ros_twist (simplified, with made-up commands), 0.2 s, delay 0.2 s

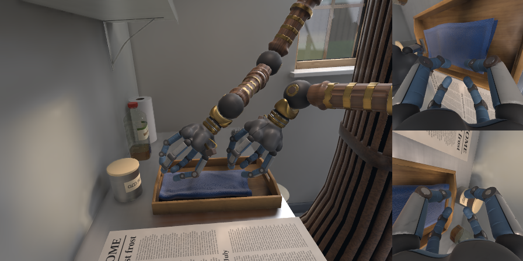R 638 325 118, 67 34 -66, 74 -42 53, 50, tips 0 -35 179, 35 0 179, 0 35 179, -35 0 179. L 420 269 116, 58 7 -81, -49 -77 -41, 50, tips 0 35 179, 35 0 178, 0 -35 179, -35 0 179. Camera 403 911 504, 22 -90 -38, -98 -21 -6

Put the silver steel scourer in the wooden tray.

right_twist: {linear: {x: 0.078, y: -0.152, z: 0.069}, angular: {x: -0.12, y: 0.27, z: 0.00}}
right_gripper: {position: 0.094}
right_thumb: {thumb_x: 0.000, thumb_y: -0.048, thumb_z: 0.000}
right_index: {index_x: 0.048, index_y: 0.000, index_z: 0.000}
right_middle: {middle_x: 0.000, middle_y: 0.048, middle_z: 0.000}
right_ring: {ring_x: -0.048, ring_y: 0.000, ring_z: 0.000}
left_twist: {linear: {x: 0.010, y: -0.170, z: 0.053}, angular: {x: -0.29, y: 0.09, z: 0.14}}
left_gripper: {position: 0.097}
left_thumb: {thumb_x: 0.000, thumb_y: 0.058, thumb_z: 0.000}
left_index: {index_x: 0.055, index_y: 0.000, index_z: 0.000}
left_middle: {middle_x: 0.000, middle_y: -0.056, middle_z: 0.000}
left_ring: {ring_x: -0.054, ring_y: 0.000, ring_z: 0.000}
